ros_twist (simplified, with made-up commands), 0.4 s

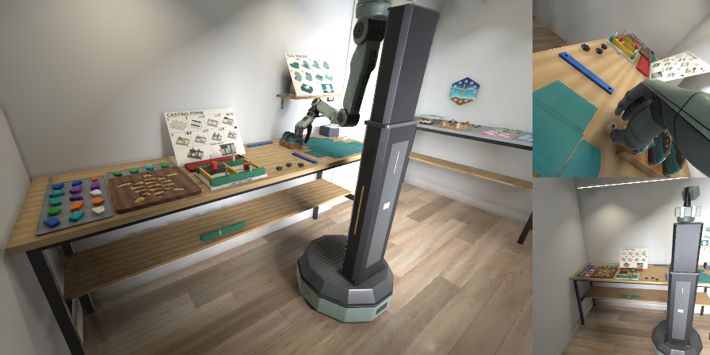R 448 26 60, -1 5 -100, -7 100 5, 30, tips 19 32 148, 31 80 150, 8 81 150, -14 49 80. Base. Camera -779 1112 488, 77 -50 -39, -54 -84 1

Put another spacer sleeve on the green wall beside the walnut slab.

twist: {linear: {x: 0.000, y: 0.000, z: -0.006}, angular: {x: 0.00, y: -0.01, z: 0.02}}
gripper: {position: 0.030}
thumb: {thumb_x: 0.000, thumb_y: 0.000, thumb_z: 0.000}
index: {index_x: 0.000, index_y: 0.000, index_z: 0.000}
middle: {middle_x: 0.000, middle_y: 0.000, middle_z: 0.000}
ring: {ring_x: 0.000, ring_y: 0.000, ring_z: 0.000}
cmd_vel: {linear: {x: 0.000, y: 0.000}, angular: {z: 0.000}}
